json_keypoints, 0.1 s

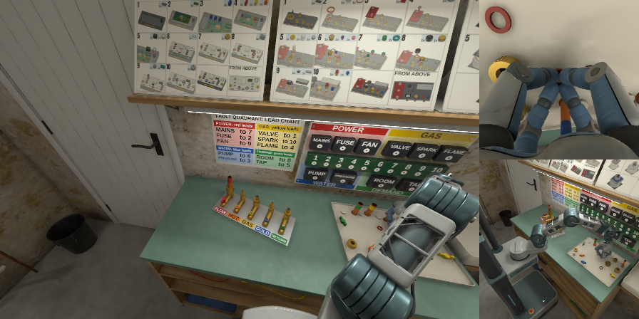R 562 -416 36, 0 0 -100, 83 56 0, 8, tips 0 -14 158, 14 0 158, 0 13 158, -13 0 158. Base. Camera 25 180 736, 78 15 -61, 19 -98 0
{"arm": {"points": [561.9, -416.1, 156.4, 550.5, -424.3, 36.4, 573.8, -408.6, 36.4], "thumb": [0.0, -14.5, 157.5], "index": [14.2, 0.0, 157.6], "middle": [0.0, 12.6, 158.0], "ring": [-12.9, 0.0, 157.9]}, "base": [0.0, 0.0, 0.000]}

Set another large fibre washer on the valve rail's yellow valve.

{"arm": {"points": [562.1, -416.3, 168.7, 554.0, -422.2, 48.7, 570.6, -411.0, 48.7], "thumb": [0.0, 1.4, 148.8], "index": [-8.7, 0.0, 143.6], "middle": [0.0, -10.4, 143.3], "ring": [10.1, 0.0, 143.2]}}
